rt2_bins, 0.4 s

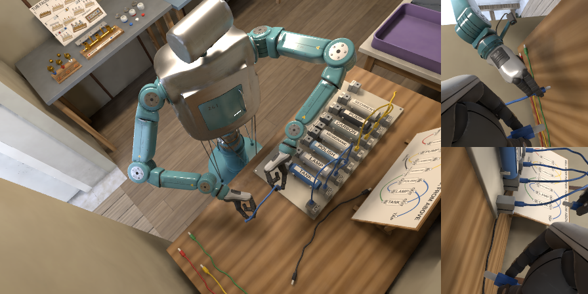R 545 -115 102, 79 -7 -61, 20 97 16, 2, tips 15 36 124, 16 61 125, 6 44 63. L 525 31 203, 76 -19 -62, 26 97 2, 2, tips 15 -35 124, 16 -60 125, 7 -45 62. Base. Camera 795 -135 1147, -50 4 -87, 42 89 -20

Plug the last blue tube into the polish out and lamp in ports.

0 113 132 158 106 113 176 255 128 128 128 128 128 128 128 128 128 144 130 100 119 106 144 255 128 128 128 128 128 128 128 128 128 128 128 128
